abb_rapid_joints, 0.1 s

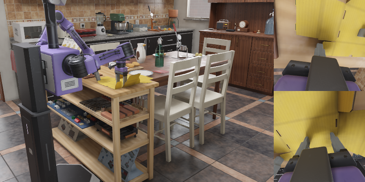R joints 104 16 68 82 -48 -88 87, 530 -30 15, 0 0 -100, 0 -100 0, 72. L joints 151 14 14 124 -28 -21 39, 459 163 18, 23 -17 -96, -3 -98 17, 0. Torso joints 672. Base. Camera -640 -1480 571, 64 70 -32, 74 -68 -1
T_ROB_R: MoveAbsJ [104.1,16.0,67.5,82.2,-47.7,-88.2,87.2], vmax, fine, tool0;
T_ROB_R: g_MoveTo 72.0;
T_ROB_L: MoveAbsJ [150.5,13.6,14.3,123.8,-27.7,-20.8,38.9], vmax, fine, tool0;
T_ROB_L: g_MoveTo 0.0;
Set_torso [672.0];
Set_base [0.0,0.0,0.0];

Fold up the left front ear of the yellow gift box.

T_ROB_R: MoveAbsJ [103.4,15.8,67.3,81.8,-48.4,-87.5,86.8], vmax, fine, tool0;
T_ROB_R: g_MoveTo 72.2;
T_ROB_L: MoveAbsJ [148.2,30.0,16.4,123.1,-27.3,-24.0,31.5], vmax, fine, tool0;
T_ROB_L: g_MoveTo 0.2;
